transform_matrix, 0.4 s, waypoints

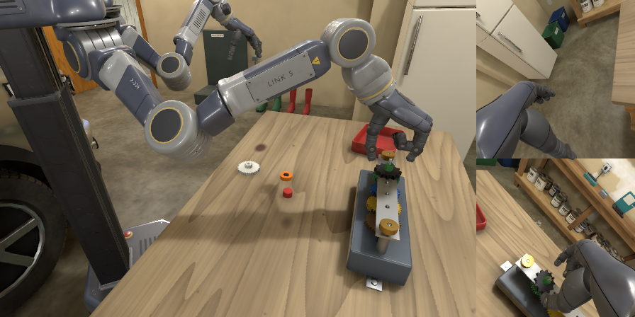R 581 -572 137, 1 0 -100, 89 -46 1, 34, tips 15 13 125, 15 81 125, 6 43 74, -10 40 66, -21 39 59. L 542 133 186, 0 0 -100, -100 0 0, 96, tips 15 12 123, 21 -106 124, 4 -106 125, -13 -107 122, -28 -104 102. Base. Camera 174 -912 429, 25 81 -53, 95 -32 -5
right matrix: 0.457 0.889 0.015 0.581 0.890 -0.457 -0.003 -0.572 0.005 0.014 -1.000 0.137; gripper: 0.034; thumb: 0.015 0.013 0.125; index: 0.015 0.081 0.125; middle: 0.006 0.043 0.074; ring: -0.010 0.040 0.066; little: -0.021 0.039 0.059
left matrix: 0.000 -1.000 -0.003 0.542 -1.000 0.000 0.002 0.133 -0.002 0.003 -1.000 0.186; gripper: 0.096; thumb: 0.015 0.012 0.123; index: 0.021 -0.106 0.124; middle: 0.004 -0.106 0.125; ring: -0.013 -0.107 0.122; little: -0.028 -0.104 0.102
base: 0.000 0.000 0.000

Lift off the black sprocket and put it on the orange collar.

right matrix: 0.459 0.888 0.017 0.580 0.888 -0.459 -0.008 -0.573 0.000 0.019 -1.000 0.108; gripper: 0.035; thumb: 0.015 0.012 0.125; index: 0.015 0.082 0.125; ring: -0.010 0.041 0.066; little: -0.021 0.039 0.058
left matrix: 0.000 -1.000 -0.002 0.542 -1.000 0.000 0.001 0.133 -0.001 0.002 -1.000 0.186
